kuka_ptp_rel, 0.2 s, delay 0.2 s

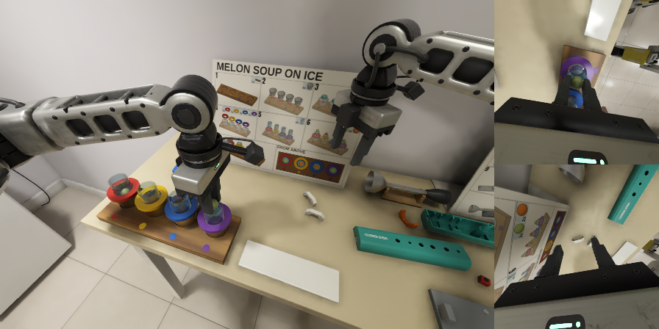R joints 97 31 -89 83 -85 96 -68, 503 -143 164, 0 -1 -100, -86 -51 0, 54. L joints 82 42 -79 123 88 -98 -19, 351 128 114, 0 0 -100, -99 16 0, 23. Torso joints 377. Base. Head 10 42. Camera 122 15 437, 73 13 -67, 17 -98 0

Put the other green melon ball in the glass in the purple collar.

L: GRIP(37.6)
